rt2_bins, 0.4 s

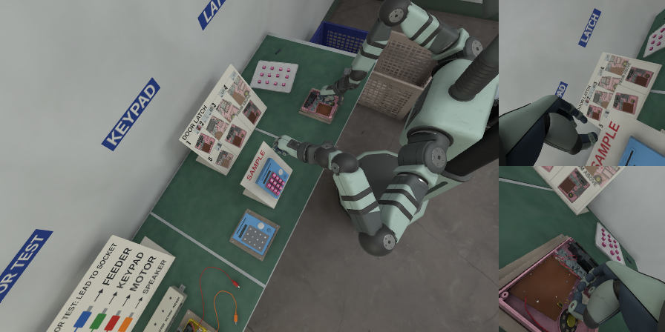R 475 -77 12, -2 7 -100, 100 -8 -2, 0, tips 15 29 90, 16 44 92, 6 37 56, -8 35 49. L 492 352 284, 49 15 -86, -86 20 -46, 11, tips 13 -23 104, 12 -56 105, 5 -36 62, -8 -34 55. Base. Camera 268 663 1093, 33 -24 -91, -86 -48 -19

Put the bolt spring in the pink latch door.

0 128 128 126 119 128 128 254 128 128 128 128 128 128 128 128 128 128 128 128 128 128 128 128 128 128 222 128 128 128 128 128 128 128 128 128 128 128 128 128 128 128
